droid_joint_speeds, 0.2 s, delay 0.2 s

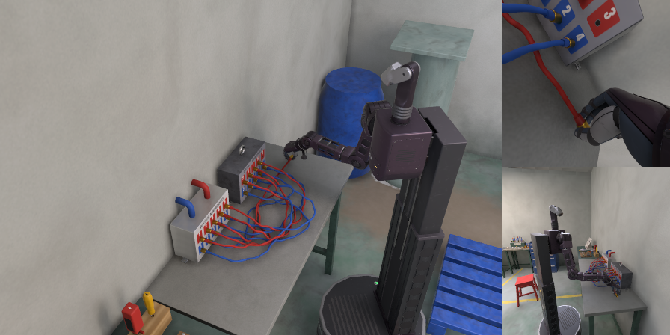R joints -4 17 43 85 11 -50 -20, 334 -540 36, -9 -30 -95, 89 -45 6, 12, tips 13 26 105, 20 51 106, 5 52 105, -8 34 48, -18 34 43. Torso joints 816. Base. Camera 683 1366 1508, -6 -78 -62, -99 10 -3

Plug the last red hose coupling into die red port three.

[-0.49, 0.31, -0.11, 0.21, 0.92, 0.00, -0.57, 1.00, 0.000, 0.000, 0.000, 0.000, 0.000, 0.000, 0.000, 0.000, 0.000, 0.000, 0.000, 0.000, 0.000, 0.000, 0.000, 0.000, 0.000, 0.000, 0.00]
